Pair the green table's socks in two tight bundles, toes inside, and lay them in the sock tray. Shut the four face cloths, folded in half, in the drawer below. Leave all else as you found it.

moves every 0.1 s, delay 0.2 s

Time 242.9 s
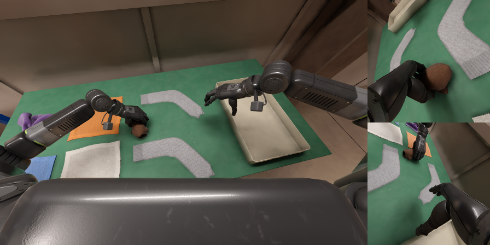C561 R539609328499600500410499545096t515485621i521607624m504609624r487609620l472607600e627560277 L441642325484599495406484471028t516471622i521429624m504428624r488427622l472425609e375585264 E500560

Lt500502501i500504500r500505500l500505500
Lt500502501m500502500r500504500l500504500
Li500503500r500503500l500503500
Lt500501500
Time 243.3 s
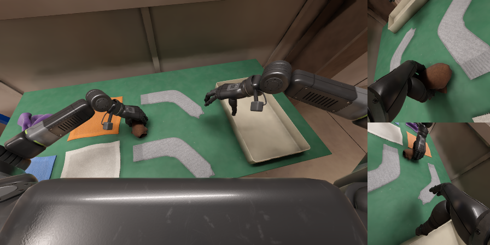C561 R539609328499600500410499545096t515485621i521607624m504609624r487609620l472607600e627560277 L441642325484599495406484471027t515474623i521431625m504431625r488434622l472432609e375585264 E500560

Li500502500
Lr500501500l500501500
Lt500499500
L499499499500500499500t500500501i500501500
L499499499501500497500
L498498499502500494500m500501501
L498498499503500491500i500502500r500501500l500501500
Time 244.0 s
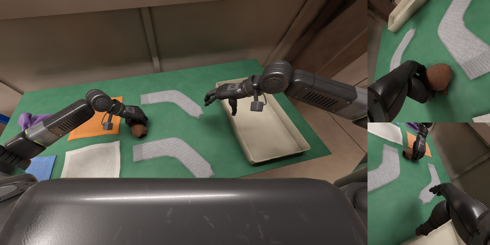C561 R539609328499600500410499545096t515485621i521607624m504609624r487609620l472607600e627560277 L441642325485599495406484471031t515478624i521431625m504432625r488437622l472435609e375585264 E500560

L497497500503500490500t501497499m500502500
L497498499503500489500i500503500r500502500l500502500
L497498499503500489500
L497498499504500489500t500498500
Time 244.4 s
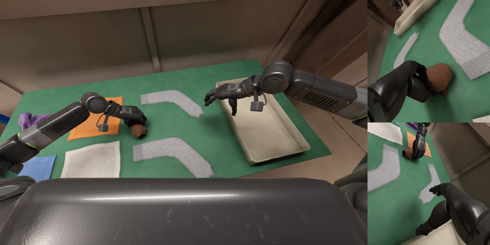C561 R539609328499600500410499545096t515485621i521607624m504609624r487609620l472607600e627560277 L440641325494600498405494471031t515478625i521431626m504433626r488438622l472436609e373583260 E500560

L497498499504500489500
L497498499503500489500
L497499499503500489500
L497499499503500489500
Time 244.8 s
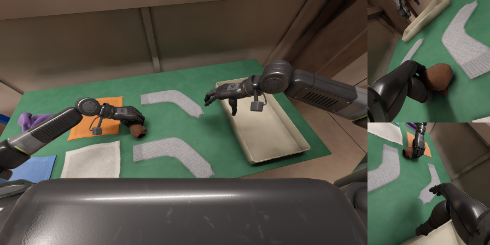C561 R539609328499600500410499545096t515485621i521607624m504609624r487609620l472607600e627560277 L440641325509600503405509471030t515478624i521432626m504434625r488439622l472437609e371581255 E500560

L497499499504500489500m500501500
L497498499503500489500
L497498498503500489500
L497499499503500489500r500501500
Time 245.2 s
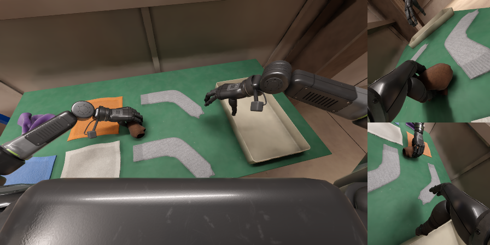C561 R539609328499600500410499545096t515485621i521607624m504609624r487609620l472607600e627560277 L439640324523597507407524472029t515477625i521432626m504434625r488439622l472437609e370581251 E500560

L497499499504500489500t500497500
L497499499503500489500
L497499499503500490500i500502500m500501500l500501500
L497500499503500489500
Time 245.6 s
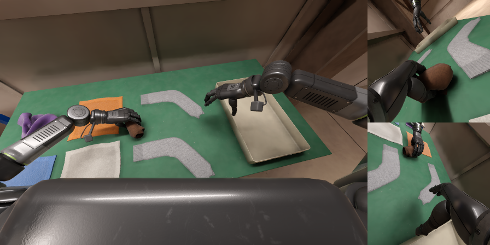C561 R539609328499600500410499545096t515485621i521607624m504609624r487609620l472607600e627560277 L438640324537592511412539473029t515477625i521432626m504434625r488440622l472437609e371584247 E500560

L497500499503500489500i500503499m500502500r500501499e505510493
L497499499503500489500t500497500l501501500
L497499499504500490500r500501500
L497500499504500489500i500502500
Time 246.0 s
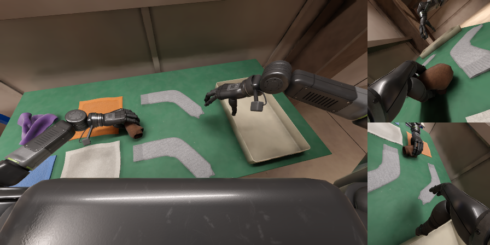C561 R539609328499600500410499545096t515485621i521607624m504609624r487609620l472607600e627560277 L437639324550585514418552475027t515476625i521433626m504435625r488440622l472438609e373588244 E500560

L497500498503500489500m500501500r500501500l500501500
L497499499503500489500i500503500
L497500499503500490500t500497499m500502499r500501500l500501500e511518495
L498500499502500492500r500501500l500501500
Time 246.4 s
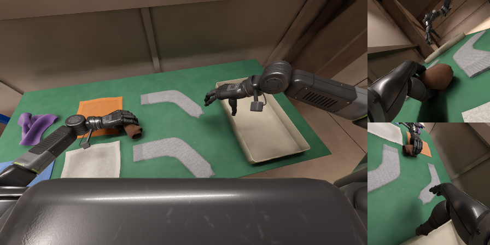C561 R539609328499600500410499545096t515485621i521607624m504609624r487609620l472607600e627560277 L436639324561577518427564478025t515475625i521434626m504436626r488441622l473439609e375593242 E500560

L499500499501500495500m500502500e509513497
Li500503499r500501500
hold
L500500500
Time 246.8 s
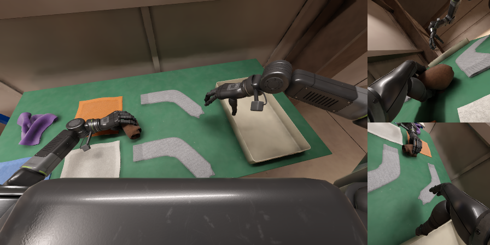C561 R539609328499600500410499545096t515485621i521607624m504609624r488609620l472607600e627559277 L436638323569569521434572480023t515474624i521435626m504437625r488442622l473441609e379598240 E500560

hold
hold
L503499501
L507498502
L512498503
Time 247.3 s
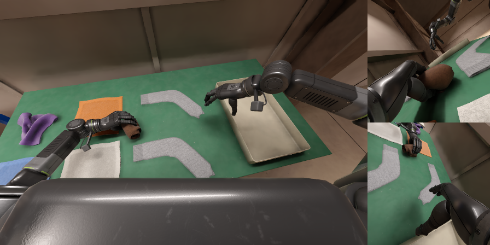C561 R539609328499600500410499545096t515485621i521607624m504609624r487609620l472607600e627559277 L436639323570569521434573479023t515474624i521436625m504438626r488443622l473441609e379599240 E500560

L516497504
L517498505
L518498506
L517499506
